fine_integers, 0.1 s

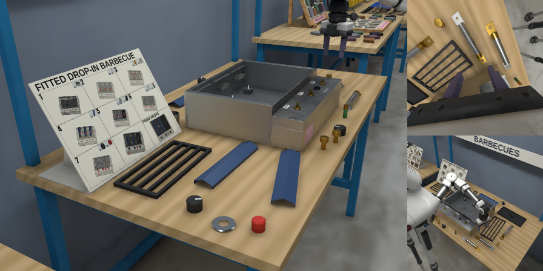R 566 -268 171, 0 1 -100, -95 31 0, 57. Base. Camera 219 1322 543, 46 -78 -42, -87 -50 -2
56612,-26769,17098,-18373,25431,78,5675,0,0,0

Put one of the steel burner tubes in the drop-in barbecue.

55798,-31755,14598,-20217,24010,-53,4775,-16,23,1
